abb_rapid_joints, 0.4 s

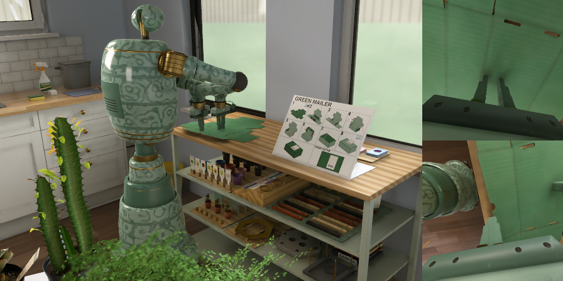R joints 77 25 -108 120 86 -94 35, 317 -70 54, 7 -1 -100, 99 9 7, 0. L joints 68 -2 -87 56 92 -93 2, 497 -22 15, 0 0 -100, -100 -9 0, 21. Torso joints 362. Base. Camera -994 -1753 677, 60 74 -31, 77 -64 -4
T_ROB_R: MoveAbsJ [76.8,24.9,-107.8,120.2,85.6,-94.2,35.1], vmax, fine, tool0;
T_ROB_R: g_MoveTo 0.0;
T_ROB_L: MoveAbsJ [67.9,-1.6,-86.9,55.6,92.0,-92.6,2.1], vmax, fine, tool0;
T_ROB_L: g_MoveTo 21.1;
Set_torso [361.5];
Set_base [0.0,0.0,0.0];

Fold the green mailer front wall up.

T_ROB_R: MoveAbsJ [70.0,23.9,-114.9,124.3,61.7,-99.8,49.0], vmax, fine, tool0;
T_ROB_L: MoveAbsJ [67.1,-2.0,-87.1,54.4,91.5,-91.6,1.0], vmax, fine, tool0;
T_ROB_L: g_MoveTo 21.8;
Set_base [-0.2,-0.1,0.0];
